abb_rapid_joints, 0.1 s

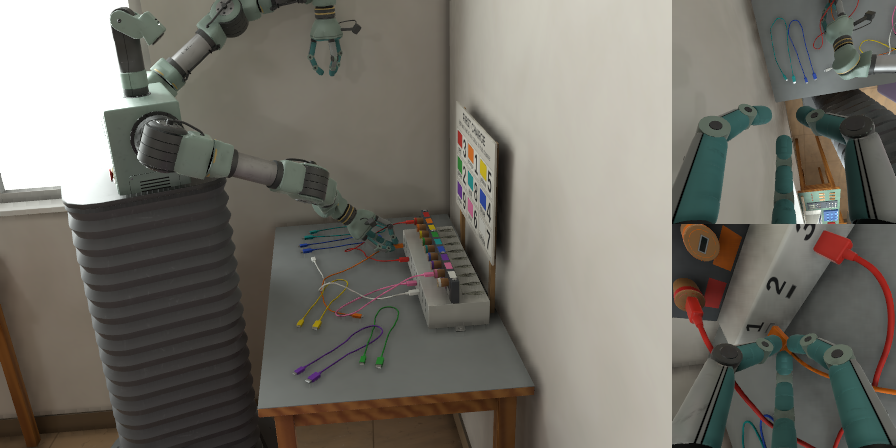R joints 67 4 -111 63 45 -82 -45, 669 -61 40, 73 -25 -64, -61 21 -77, 7, tips 0 -11 147, 10 6 147, -10 6 147. L joints 129 11 -132 44 -84 122 -110, 600 178 528, 0 0 -100, 0 -100 0, 30, tips 0 23 147, 20 -11 147, -20 -11 147. Torso joints 444. Camera -118 -1737 902, 32 86 -39, 93 -37 -7
T_ROB_R: MoveAbsJ [67.1,3.7,-111.0,63.3,45.4,-81.6,-44.8], vmax, fine, tool0;
T_ROB_R: g_MoveTo 7.1;
T_ROB_R: Set_thumb [0.0,-11.1,146.8];
T_ROB_R: Set_index [10.0,6.3,147.3];
T_ROB_R: Set_middle [-9.9,6.2,147.2];
T_ROB_L: MoveAbsJ [129.2,10.6,-131.6,43.7,-84.0,122.3,-109.9], vmax, fine, tool0;
T_ROB_L: g_MoveTo 29.6;
T_ROB_L: Set_thumb [0.0,22.8,146.9];
T_ROB_L: Set_index [19.6,-11.3,146.7];
T_ROB_L: Set_middle [-19.9,-11.5,146.6];
Set_torso [443.6];

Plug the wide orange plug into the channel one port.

T_ROB_R: MoveAbsJ [67.2,2.9,-111.0,59.3,45.3,-78.1,-47.6], vmax, fine, tool0;
T_ROB_R: g_MoveTo 6.5;
T_ROB_R: Set_index [9.8,5.5,147.3];
T_ROB_R: Set_middle [-9.7,5.6,147.2];
T_ROB_L: MoveAbsJ [129.0,10.4,-131.7,43.2,-84.1,122.5,-110.3], vmax, fine, tool0;
T_ROB_L: g_MoveTo 30.5;
T_ROB_L: Set_thumb [0.0,23.0,146.5];
T_ROB_L: Set_index [20.2,-11.8,146.7];
T_ROB_L: Set_middle [-20.1,-11.8,146.7];
